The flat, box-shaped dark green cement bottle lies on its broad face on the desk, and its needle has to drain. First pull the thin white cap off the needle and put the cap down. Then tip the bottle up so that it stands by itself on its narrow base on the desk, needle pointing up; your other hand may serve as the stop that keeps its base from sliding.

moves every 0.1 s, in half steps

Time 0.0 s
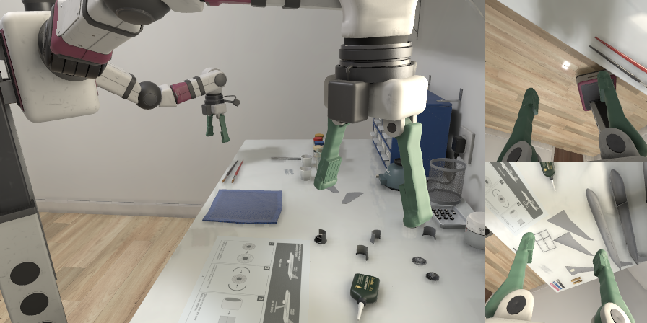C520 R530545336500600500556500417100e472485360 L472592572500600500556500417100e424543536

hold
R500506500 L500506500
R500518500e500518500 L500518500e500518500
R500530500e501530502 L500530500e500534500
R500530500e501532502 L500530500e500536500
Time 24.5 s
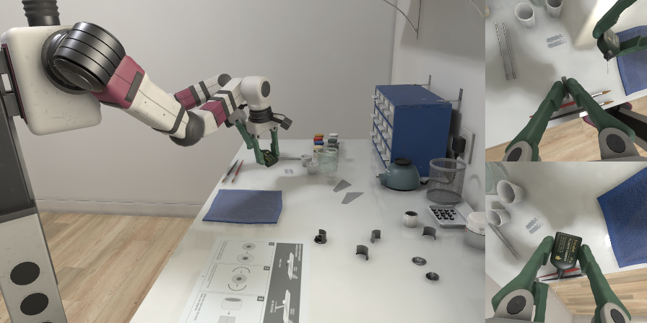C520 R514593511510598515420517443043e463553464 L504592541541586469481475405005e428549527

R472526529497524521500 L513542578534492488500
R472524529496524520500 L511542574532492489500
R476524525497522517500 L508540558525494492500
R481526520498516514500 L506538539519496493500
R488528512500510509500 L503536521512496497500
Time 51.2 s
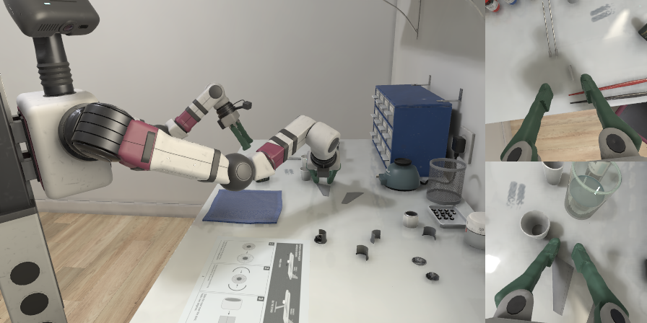C520 R555609504514576563598500479022e492575443 L500596562548587493485500401050e428578537

R501482493
R501460488500502500500
R500444482500506500540
R500434471500512500540
R501428460500518500540
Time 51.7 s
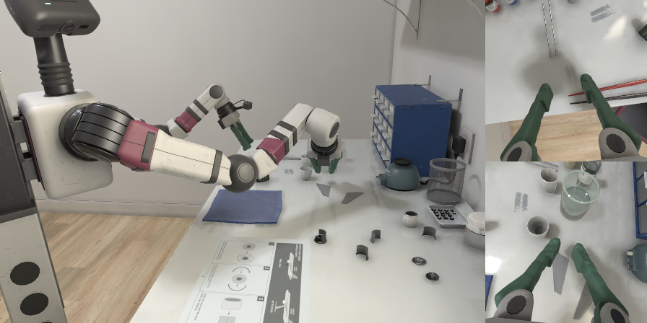C520 R555597499517577562596500474022e493575439 L500596562548587493485500401050e428578537

R500426453500520500540
R500428453498520501540
R499440461499518503540
R500454471501514502540
R499476485500506500535
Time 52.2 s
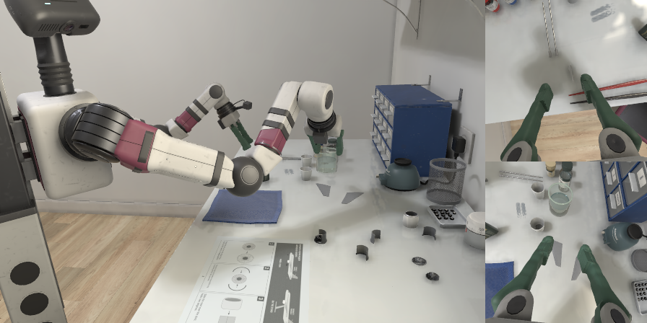C520 R555579488527577558590500457048e496573431 L500596562548587493485500401050e428578537

R500494496500502500500
hold
hold
hold
hold
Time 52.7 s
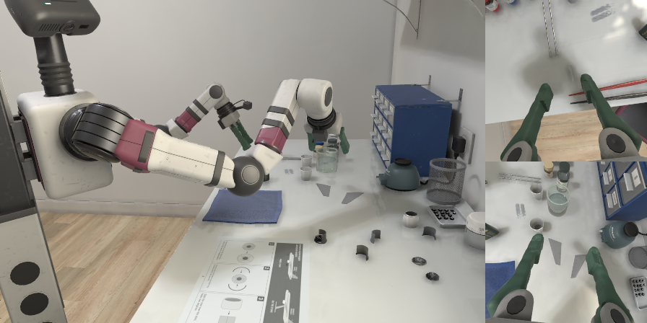C520 R555579488528577558590500456075e496573431 L500596562548587493485500401050e428578537

hold
hold
hold
hold
hold
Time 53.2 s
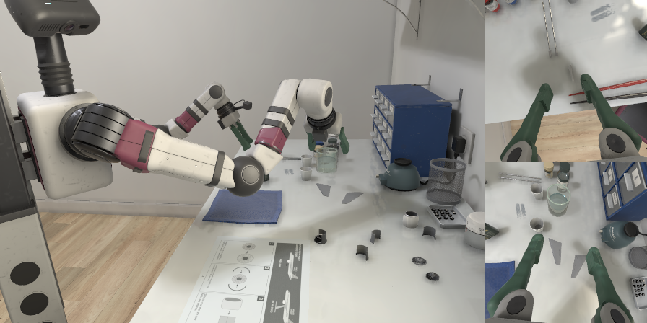C520 R555579488528577558590500456075e496573431 L500596562548587493485500401050e428578537

done
